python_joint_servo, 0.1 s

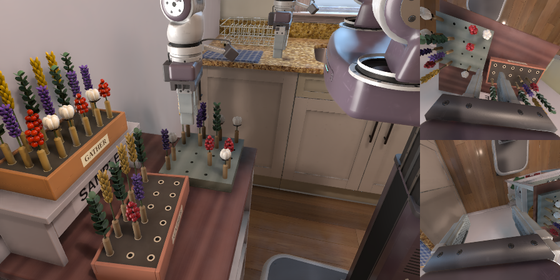R joints 26 4 35 124 0 17 -26, 285 -300 248, 0 0 -100, 0 100 0, 94. L joints -2 24 28 103 -1 25 14, 419 179 222, -1 1 -100, -19 98 1, 34. Torso joints 918. Base. Camera 196 694 511, 27 -80 -54, -95 -32 -1
right.servo_j([0.461, 0.073, 0.609, 2.167, -0.003, 0.292, -0.459])
right.gripper.move(0.094)
left.servo_j([-0.031, 0.427, 0.480, 1.795, -0.018, 0.444, 0.236])
left.gripper.move(0.034)
torso.move(0.918)
base.move(0.000, 0.000, 0.000)

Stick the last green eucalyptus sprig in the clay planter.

right.servo_j([0.461, 0.074, 0.609, 2.168, 0.001, 0.293, -0.462])
left.servo_j([-0.173, 0.424, 0.482, 1.798, 0.006, 0.446, 0.355])
